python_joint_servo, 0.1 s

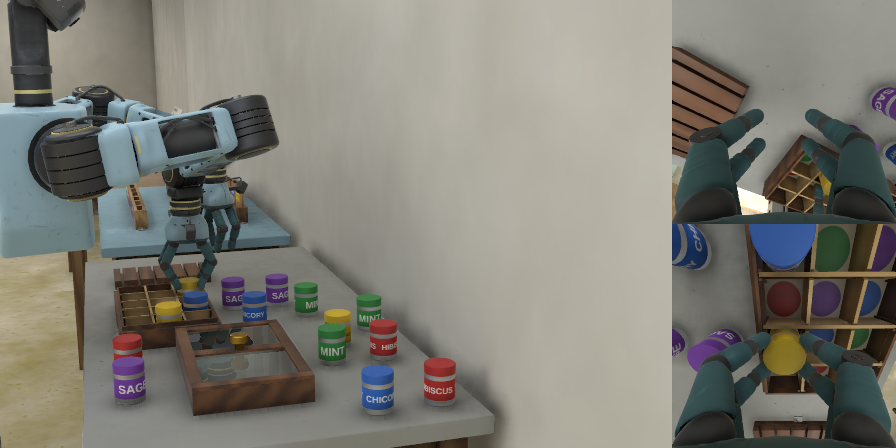R joints 99 1 -108 102 96 -70 -69, 329 78 68, 0 0 -100, -98 21 0, 29, tips 20 -21 131, 19 24 131, -19 24 131, -19 -23 131. L joints 106 55 -113 113 -86 78 -16, 438 217 105, 0 0 -100, 31 -95 0, 42, tips 19 30 131, 19 -29 131, -19 -29 131, -19 29 131. Torso joints 682. Base. Camera -191 -1530 502, 46 87 -19, 88 -47 -1
right.servo_j([1.733, 0.012, -1.885, 1.773, 1.672, -1.230, -1.212])
right.gripper.move(0.029)
right.move_thumb(0.020, -0.021, 0.131)
right.move_index(0.019, 0.024, 0.131)
right.move_middle(-0.019, 0.024, 0.131)
right.move_ring(-0.019, -0.023, 0.131)
left.servo_j([1.845, 0.962, -1.965, 1.974, -1.496, 1.355, -0.285])
left.gripper.move(0.042)
left.move_thumb(0.019, 0.030, 0.131)
left.move_index(0.019, -0.029, 0.131)
left.move_middle(-0.019, -0.029, 0.131)
left.move_ring(-0.019, 0.029, 0.131)
torso.move(0.682)
base.move(0.000, 0.000, 0.000)

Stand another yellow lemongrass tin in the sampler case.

right.servo_j([1.775, 0.057, -1.836, 1.803, 1.717, -1.277, -1.225])
right.gripper.move(0.042)
right.move_thumb(0.019, -0.029, 0.131)
right.move_index(0.019, 0.031, 0.131)
right.move_middle(-0.019, 0.031, 0.131)
right.move_ring(-0.019, -0.030, 0.131)
left.servo_j([1.846, 0.962, -1.965, 1.974, -1.496, 1.356, -0.284])
left.gripper.move(0.043)
left.move_index(0.019, -0.030, 0.130)
left.move_middle(-0.019, -0.030, 0.131)
left.move_ring(-0.019, 0.030, 0.131)
